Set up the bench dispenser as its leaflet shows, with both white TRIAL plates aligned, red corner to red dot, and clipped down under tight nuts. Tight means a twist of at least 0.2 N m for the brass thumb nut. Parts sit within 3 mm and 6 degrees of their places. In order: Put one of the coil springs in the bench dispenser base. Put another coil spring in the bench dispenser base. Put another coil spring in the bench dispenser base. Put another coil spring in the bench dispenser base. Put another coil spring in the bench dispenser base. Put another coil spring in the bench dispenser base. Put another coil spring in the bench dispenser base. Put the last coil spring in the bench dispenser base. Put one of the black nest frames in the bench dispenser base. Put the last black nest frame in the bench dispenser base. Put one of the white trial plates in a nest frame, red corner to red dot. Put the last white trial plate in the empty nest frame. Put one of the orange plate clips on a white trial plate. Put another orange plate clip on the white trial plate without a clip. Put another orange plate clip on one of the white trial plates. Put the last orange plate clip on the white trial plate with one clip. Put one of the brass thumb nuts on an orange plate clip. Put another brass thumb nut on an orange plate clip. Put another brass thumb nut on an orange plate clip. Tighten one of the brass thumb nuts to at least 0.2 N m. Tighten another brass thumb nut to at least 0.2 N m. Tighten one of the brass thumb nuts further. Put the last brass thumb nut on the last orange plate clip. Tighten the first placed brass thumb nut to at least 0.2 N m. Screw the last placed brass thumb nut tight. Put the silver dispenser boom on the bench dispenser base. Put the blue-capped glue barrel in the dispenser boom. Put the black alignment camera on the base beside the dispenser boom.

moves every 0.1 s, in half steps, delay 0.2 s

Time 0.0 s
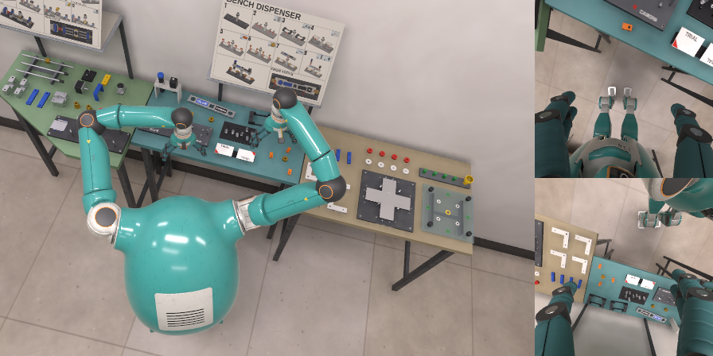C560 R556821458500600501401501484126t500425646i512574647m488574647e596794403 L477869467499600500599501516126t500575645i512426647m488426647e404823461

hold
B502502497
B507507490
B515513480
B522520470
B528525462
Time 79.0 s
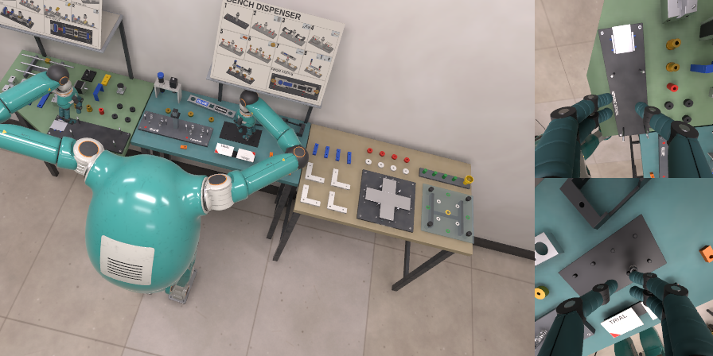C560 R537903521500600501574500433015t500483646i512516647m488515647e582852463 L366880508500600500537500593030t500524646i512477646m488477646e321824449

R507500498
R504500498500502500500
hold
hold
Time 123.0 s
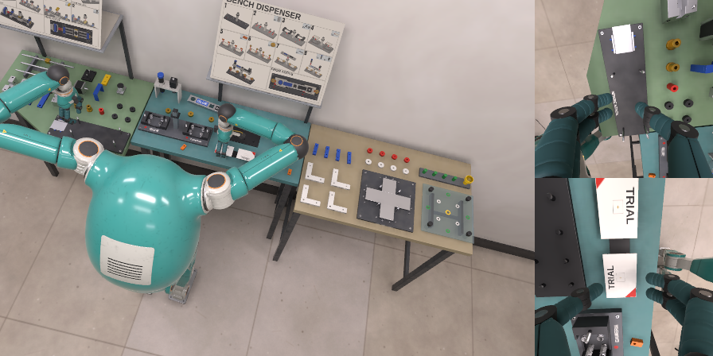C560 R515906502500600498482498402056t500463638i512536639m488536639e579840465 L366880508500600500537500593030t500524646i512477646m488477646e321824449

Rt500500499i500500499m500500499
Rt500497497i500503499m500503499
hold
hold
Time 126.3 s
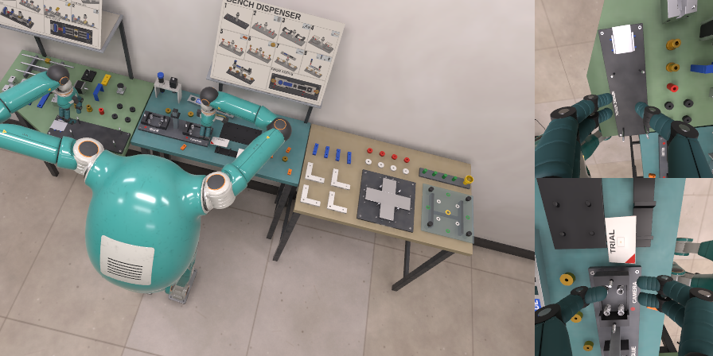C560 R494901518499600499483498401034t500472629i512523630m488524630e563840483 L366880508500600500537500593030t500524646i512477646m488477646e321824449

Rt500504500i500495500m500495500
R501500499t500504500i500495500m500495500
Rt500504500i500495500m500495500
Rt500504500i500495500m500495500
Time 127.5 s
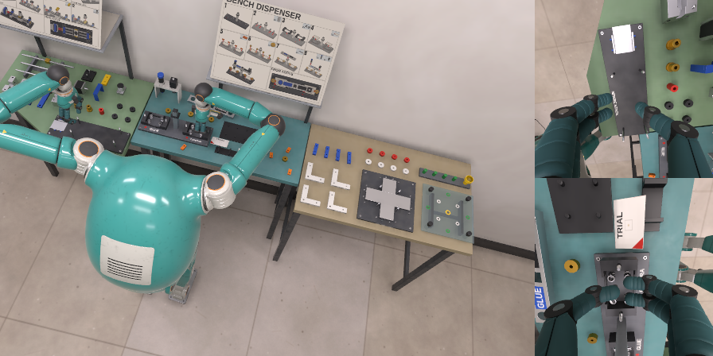C560 R491901521499600499483499401003t500487630i512507631m488507631e558841488 L366880508500600500537500593030t500524646i512477646m488477646e321824449

R518504495t500498500i500507500m500506500
R524504491500502500500t500494500i500508500m500508500
R524504491t500500499i500501500m500501500
R524506491t500490501i500510500m500510500
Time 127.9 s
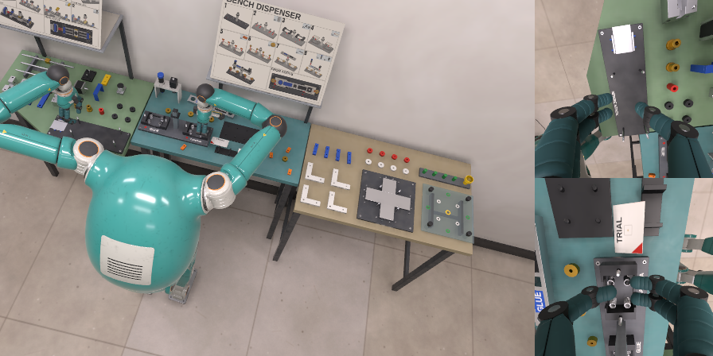C560 R493901520499600499483499401015t500483630i512515631m488515631e559841486 L366880508500600500537500593030t500524646i512477646m488477646e321824449

R524506491t500499500i500501500m500501500
R524506491501502499500t500492501i500508500m500508500
R524506491t500499500i500501500m500501500
R524506491t500491501i500509500m500509500
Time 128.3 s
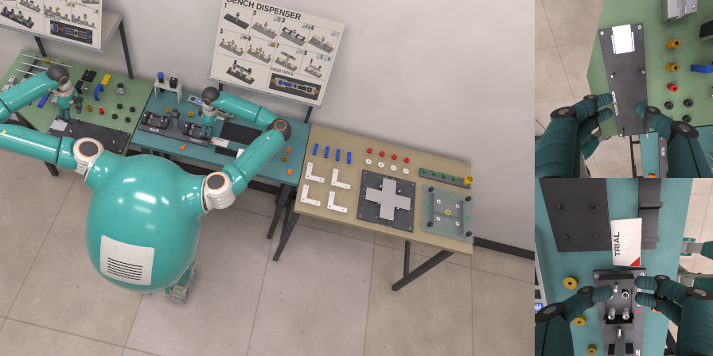C560 R498902518499600499482499402025t500478630i512521631m488521631e564841483 L366880508500600500537500593030t500524646i512477646m488477646e321824449

R524506491t500500499i500501499m500501499
R524506491500502500500t500492499i500508499m500508499
R524506491t500498501i500501500m500500499
R524506491t500493502i500509504m500508504
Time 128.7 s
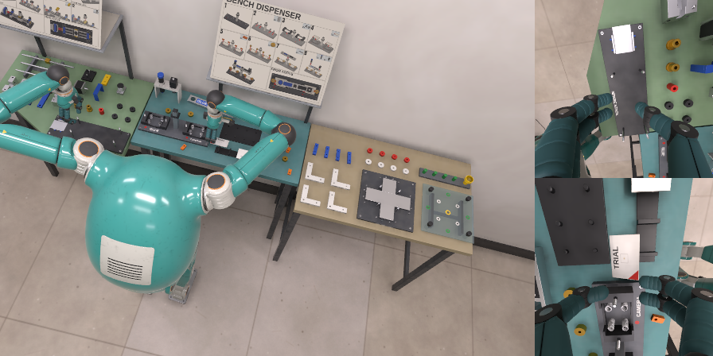C560 R504904516500600500481500402036t500473630i512526631m488526631e568841479 L366880508500600500537500593030t500524646i512477646m488477646e321824449

R524506491501500499500t500493506i500508507m500508507
R518504492m500508506
R511502496500502500500t500496503
R506502500i500501501
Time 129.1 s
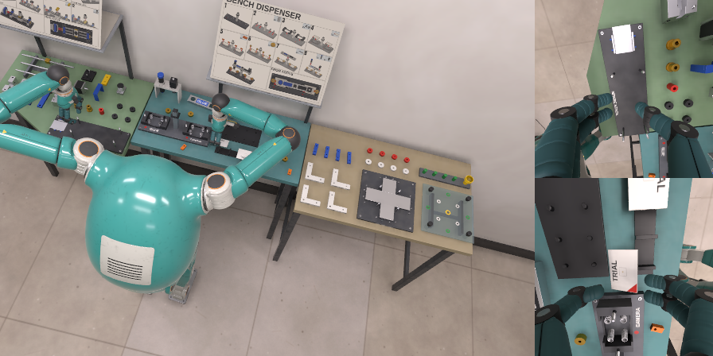C560 R509905514500600500480501402053t500465634i512535635m488534636e572842475 L366880508500600500537500593030t500524646i512477646m488477646e321824449

R504500498500500500500
hold
R500500500t500499500
hold
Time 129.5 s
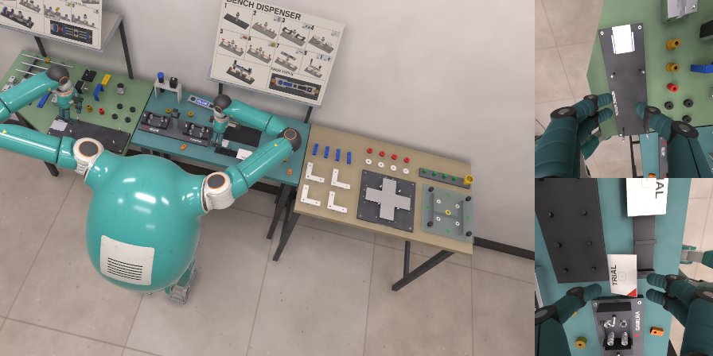C560 R510905513500600500480500402057t500463636i512537637m488537637e573842474 L366880508500600500537500593030t500524646i512477646m488477646e321824449

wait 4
R499500501
hold
hold
R499500507501500499500t500499502i500502502m500502502
R500502516504500498500t500497504i500504505m500504505
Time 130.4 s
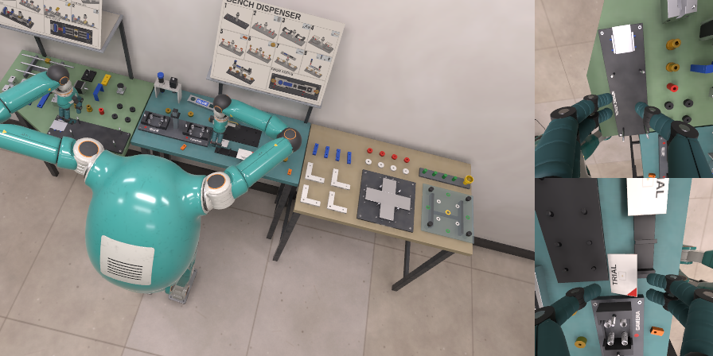C560 R510905513500600500480500402058t500462636i512537637m488537637e573842474 L366880508500600500537500593030t500524646i512477646m488477646e321824449

R501504520504500498500t500497505
R500506521504500498500i500502504m500503504
R499506523504500498500t500498504i500502504m500502504
R500504521504500498500t500498503
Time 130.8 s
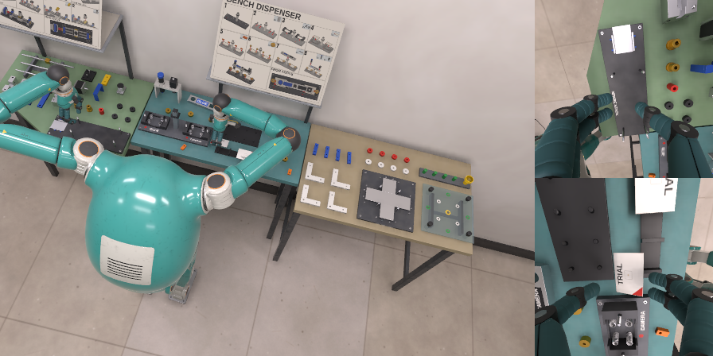C560 R510906516501600502480503402065t500459639i512541641m488541641e572842475 L366880508500600500537500593030t500524646i512477646m488477646e321824449

R500504518504500498500t500497503i500502503m500502503
R498504517503500497500t500497502i500502502m500502502
R499502513503500497500
R501502508
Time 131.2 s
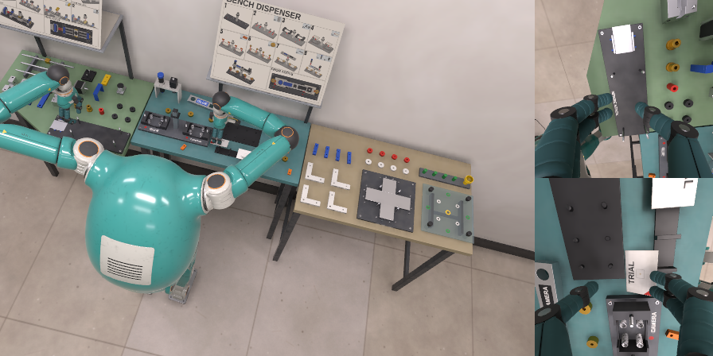C560 R510907521503600505480506402070t500456644i512543645m488543645e571843477 L366880508500600500537500593030t500524646i512477646m488477646e321824449

hold
hold
R499500501
hold
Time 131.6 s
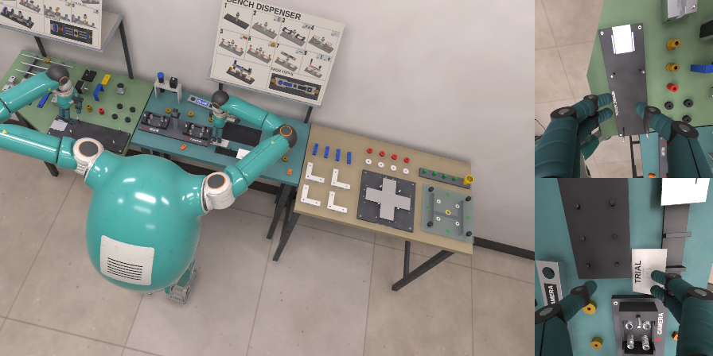C560 R510907523504600506480507402074t500454645i512545647m488545646e570843478 L366880508500600500537500593030t500524646i512477646m488477646e321824449

hold
hold
R500504497
R500506494501500501500
R500506494
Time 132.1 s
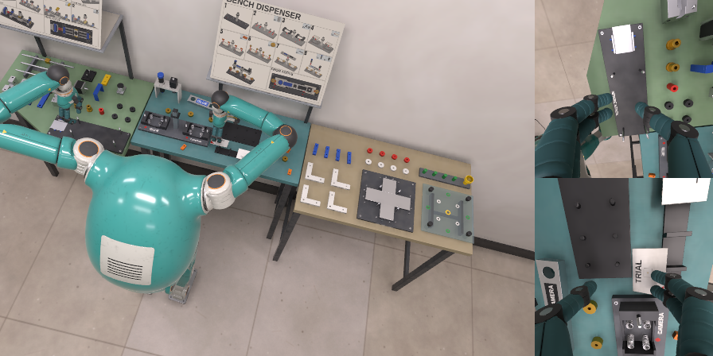C560 R510907523504600507480507402074t500454645i512545647m488545646e569843478 L366880508500600500537500593030t500524646i512477646m488477646e321824449

R501504496e503496497
R500504497e501496499
R500502497e500498500
hold
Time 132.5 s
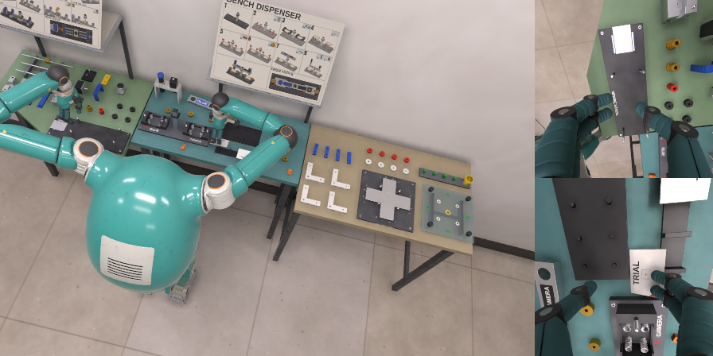C560 R510908522503600507480508402074t500454645i512545647m488545646e570843477 L366880508500600500537500593030t500524646i512477646m488477646e321824449

hold
hold
hold
R501502496500502500500
R504500493i500502500
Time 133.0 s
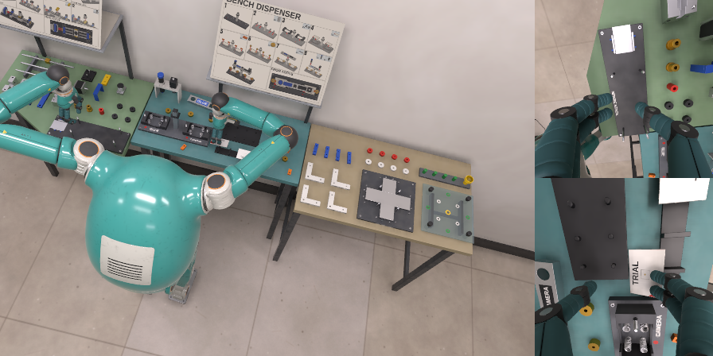C560 R510908522503600507480508402073t500454645i512544647m488544646e570843477 L366880508500600500537500593030t500524646i512477646m488477646e321824449

R509500492501502499500m500502500
R512500492501502499500
R517502493500502500500i500503500
R520502496
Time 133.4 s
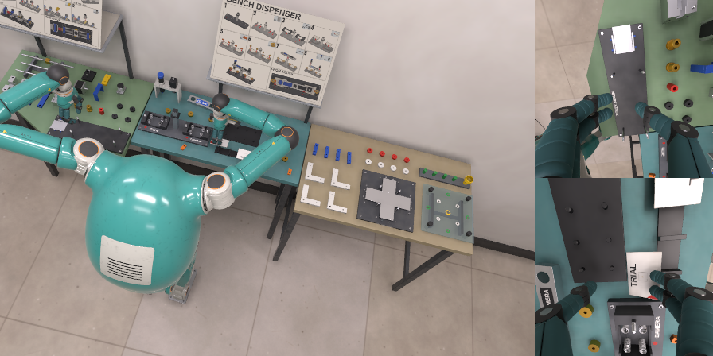C560 R511908521504600507478508403073t500454645i512544646m488544646e571843477 L366880508500600500537500593030t500524646i512477646m488477646e321824449

R521502494m500503500
R521502494m500503501
R517504496i500503501
R513504498
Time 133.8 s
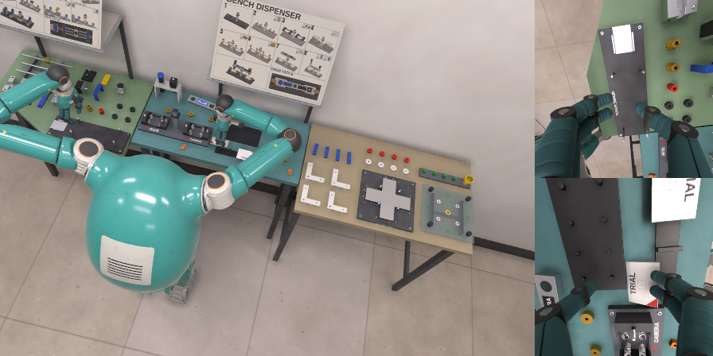C560 R515908520504600507478508403074t500454645i512544646m488544646e574842474 L366880508500600500537500593030t500524646i512477646m488477646e321824449

R510504498
Ri500502500m500503500
R503504497
hold
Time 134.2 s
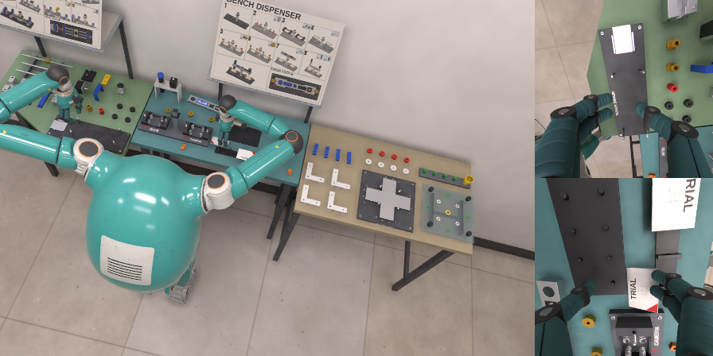C560 R517908519503600507477508403074t500454645i512546647m488544647e575842472 L366880508500600500537500593030t500524646i512477646m488477646e321824449

R501504499
Ri500501499m500504500
hold
R501504499500502500500i500500499
Ri500500501
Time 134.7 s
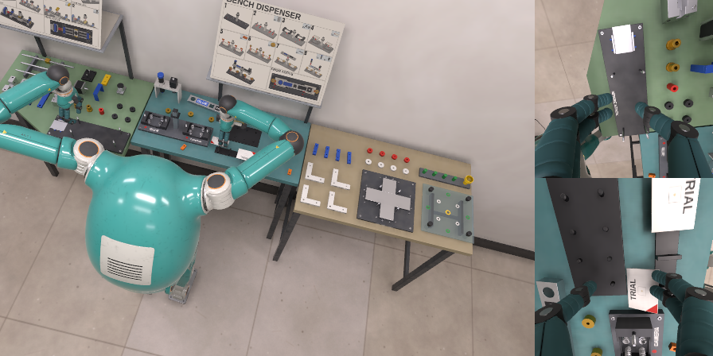C560 R517908519503600507478508403074t500454645i512546647m488544647e575842472 L366880508500600500537500593030t500524646i512477646m488477646e321824449

hold
Ri500499500
R500496497i500499500m500504500
R500490497
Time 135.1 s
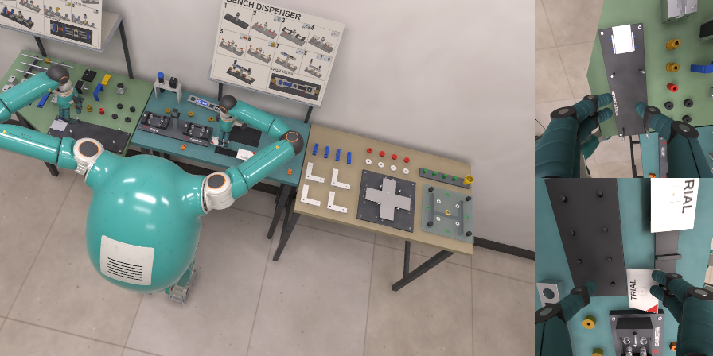C560 R517908519503600507476507403074t500454645i512546647m488544647e575842471 L366880508500600500537500593030t500524646i512477646m488477646e321824449

R496486499501498499500
R493488499t500502499i500498499m500497499
R486498498493500502500t500505500i500497500m500497500
R479506497486500504500t500504496i500497496m500497500
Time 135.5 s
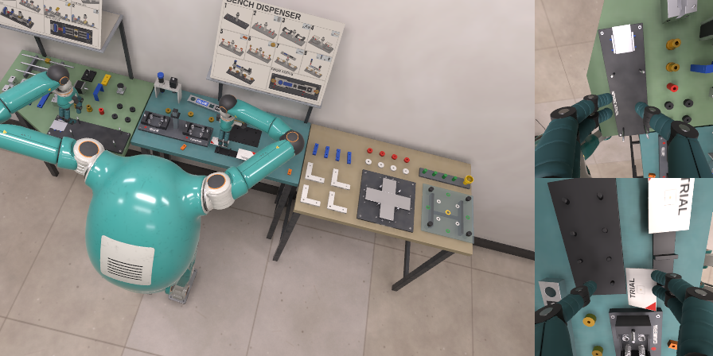C560 R517906519504600507477508403076t500454645i512545647m488548647e575841471 L366880508500600500537500593030t500524646i512477646m488477646e321824449

R474510496482500505500t500502500i500499500m500496500
R473512495481500507500t500508499i500494499m500491499
R473512495481498507500t500501498i500497496m500496496
R474512496481498507500t500502493i500497493m500497493
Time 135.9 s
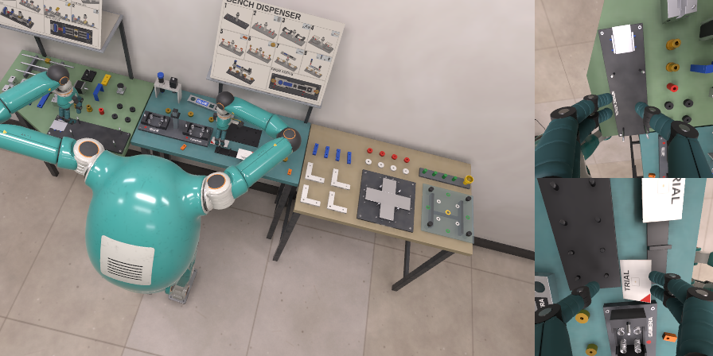C560 R513907518501600498477499403068t500458643i512541644m488544646e572843475 L366880508500600500537500593030t500524646i512477646m488477646e321824449

R479512497482500505500t500501493i500499493m500499493
R481510497486500504500t500502494i500498494m500498493
R489506498492500503500t500504499i500498500m500499500
R493502499496500502500t500508501i500493500m500494500
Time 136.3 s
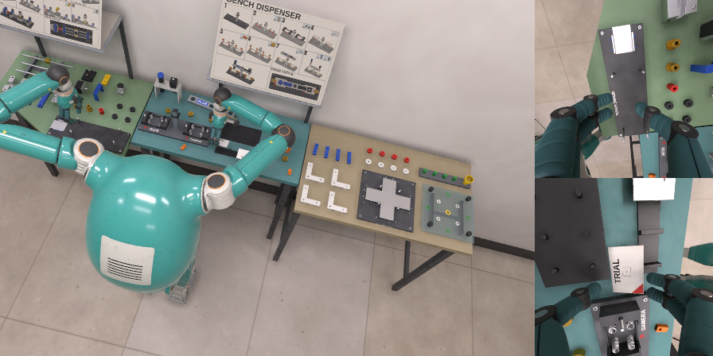C560 R507910517496599484478483404059t500462638i512537639m488538640e568846480 L366880508500600500537500593030t500524646i512477646m488477646e321824449

Rt500499499i500500499m500499498
R499502499t500500501i500498498m500497498
R500502500t500504500i500495497m500494497
Rt500498498i500502499m500502499
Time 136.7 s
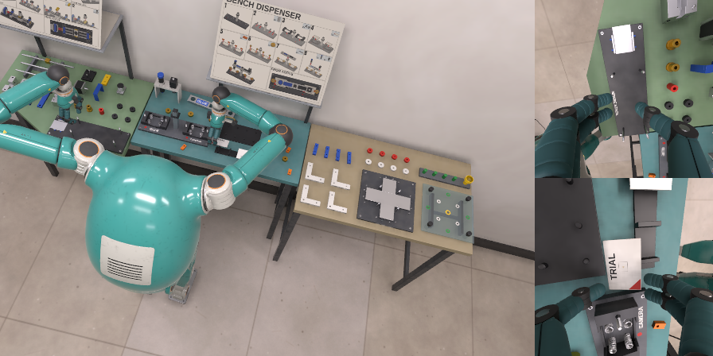C560 R505910516495598479479479405049t500468636i512533637m488534638e566847482 L366880508500600500537500593030t500524646i512477646m488477646e321824449

Rt500497498
hold
hold
R500508494497498500500
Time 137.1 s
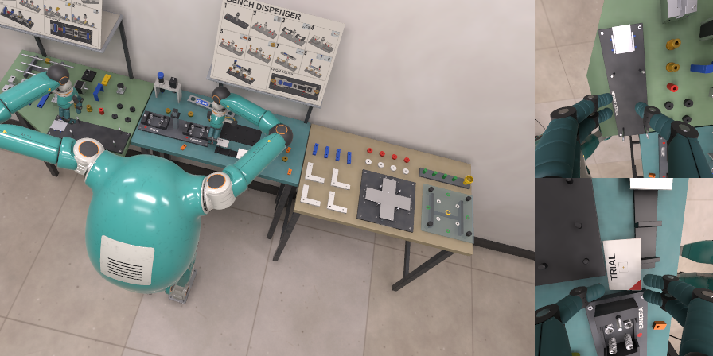C560 R505910516495598480479479405051t500466635i512533635m488533636e566847482 L366880508500600500537500593030t500524646i512477646m488477646e321824449

R499516492e501502499
R501522493497498500500e501504499
R498520496
R498516496
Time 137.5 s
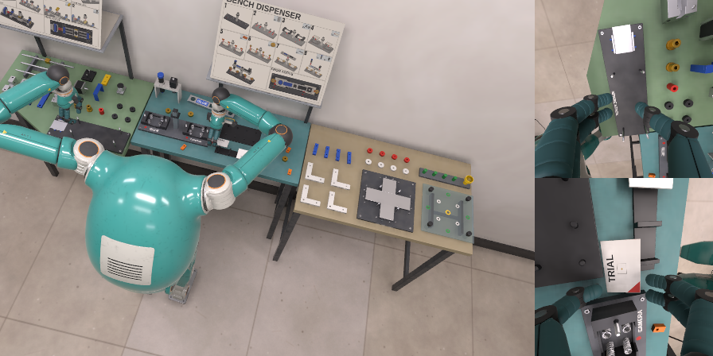C560 R505912515495597478479478405054t500464635i512535635m488535635e566848482 L366880508500600500537500593030t500524646i512477646m488477646e321824449

R500514494
R500514494t500501498i500496495m500496495
Rt500504497i500495496m500495495
Rm500495496
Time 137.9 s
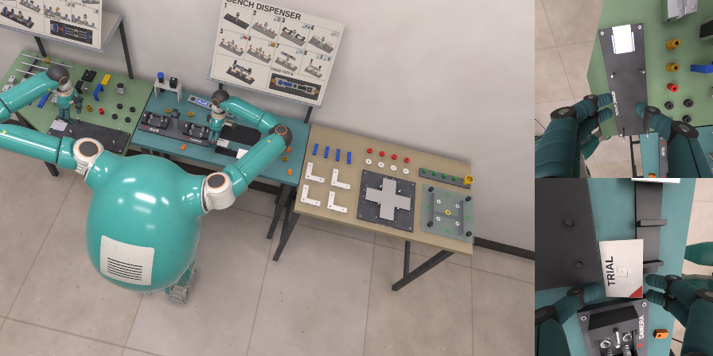C560 R505915515495598479480478405053t500465633i512535635m488535635e566849482 L366880508500600500537500593030t500524646i512477646m488477646e321824449

Ri500496499m500496499
Ri500495499m500495500
Rt500497503i500499499m500499500
Rt500500502i500498499m500499499
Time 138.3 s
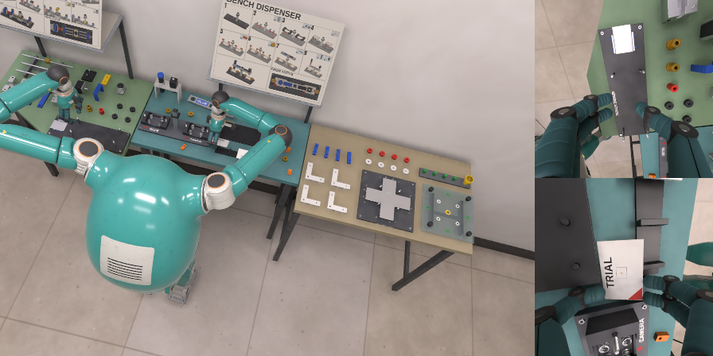C560 R505916514495598478480478405045t500468629i512530631m488530631e566849482 L366880508500600500537500593030t500524646i512477646m488477646e321824449

Rt500502502i500498499m500498499
hold
Rt500503499i500497499m500497499
R500508497
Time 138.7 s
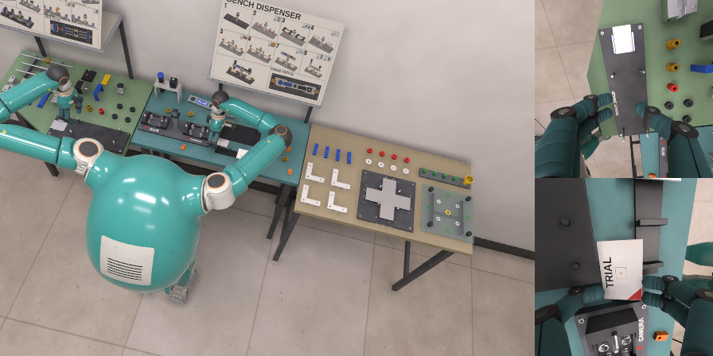C560 R505915514495598478480478405045t500468630i512529631m488529631e566849482 L366880508500600500537500593030t500524646i512477646m488477646e321824449

hold
hold
hold
R500504497
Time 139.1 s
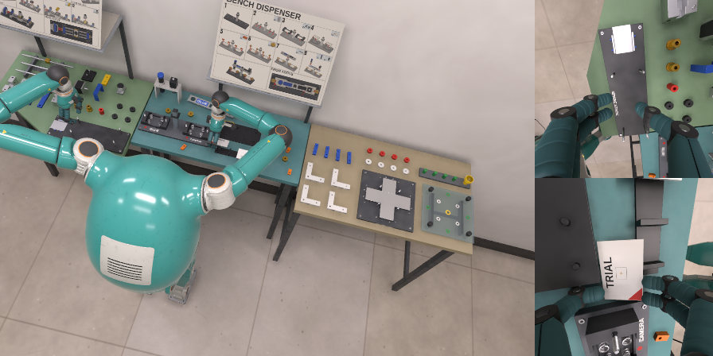C560 R505916514495598479480478405044t500468629i512529630m488529630e566849482 L366880508500600500537500593030t500524646i512477646m488477646e321824449

R500502497
R501498499
R500494497500500500500
R500490494510500498500
R499488492518498497500
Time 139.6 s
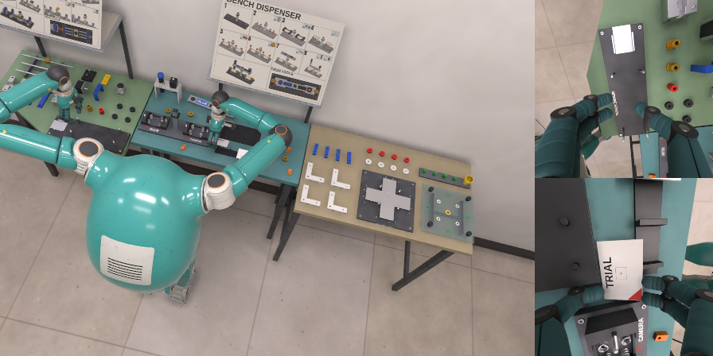C560 R505915514495597478480478405045t500467630i512529630m488529630e566849482 L366880508500600500537500593030t500524646i512477646m488477646e321824449

R501488487522498496500
R503488481525500496500
R504490477525500496500
R508492475521500494500
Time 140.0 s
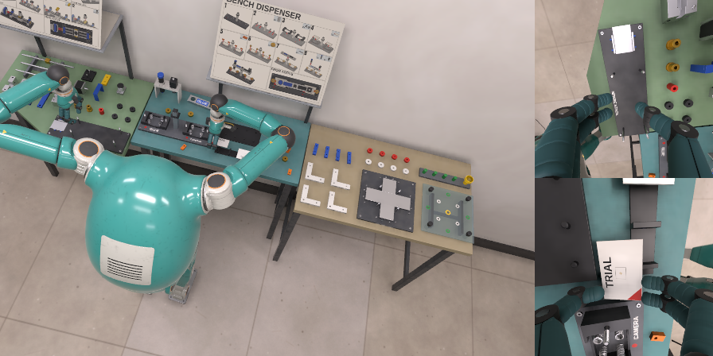C560 R505913512498599490481489402044t500467630i512529630m488529630e569846479 L366880508500600500537500593030t500524646i512477646m488477646e321824449

R513496477513500498500
R516500479507500498500t500504498i500498500m500498500
R517502481504500498500
R515500484503500500500
